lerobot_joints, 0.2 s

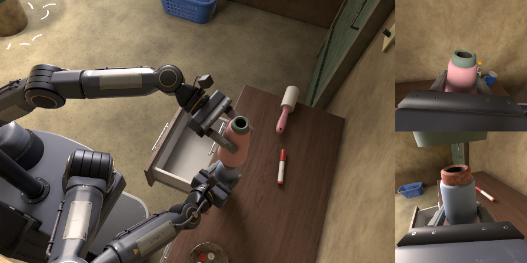R joints -22 -55 -86 126 -139 -12 -123, 250 -554 1015, 90 -25 -36, -27 -96 0, 67. L joints -71 77 -11 26 63 42 117, 240 -563 1244, -23 -94 -26, -97 23 0, 61. Torso joints 543. Camera -133 -592 1879, 47 18 -86, 39 -92 3
{"right_j1.pos": -22.3, "right_j2.pos": -55.4, "right_j3.pos": -85.7, "right_j4.pos": 126.5, "right_j5.pos": -139.3, "right_j6.pos": -12.5, "right_j7.pos": -123.1, "right_grip.pos": 61, "left_j1.pos": -71.1, "left_j2.pos": 77.1, "left_j3.pos": -11.4, "left_j4.pos": 26.0, "left_j5.pos": 63.4, "left_j6.pos": 42.1, "left_j7.pos": 116.8, "left_grip.pos": 55, "t1.pos": 543.3}

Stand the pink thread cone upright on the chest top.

{"right_j1.pos": -22.2, "right_j2.pos": -55.4, "right_j3.pos": -85.6, "right_j4.pos": 126.5, "right_j5.pos": -139.3, "right_j6.pos": -12.5, "right_j7.pos": -123.1, "right_grip.pos": 52, "left_j1.pos": -70.3, "left_j2.pos": 78.8, "left_j3.pos": -13.5, "left_j4.pos": 22.4, "left_j5.pos": 61.8, "left_j6.pos": 41.2, "left_j7.pos": 121.0, "left_grip.pos": 46, "t1.pos": 543.4}
